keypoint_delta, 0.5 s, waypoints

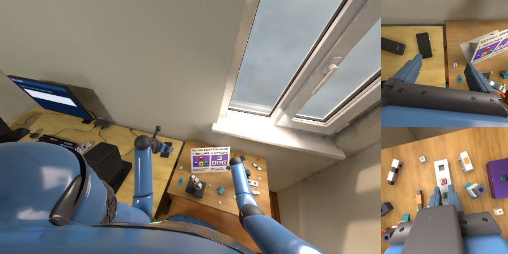R 394 913 303, 53 83 -15, -28 0 -96, 18. L -159 672 422, 25 85 46, 88 1 -48, 94. Base. Camera 1711, 0 76 65, 100 0 0

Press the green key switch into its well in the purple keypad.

R500510500495500484505499518 L500500500 B500500500
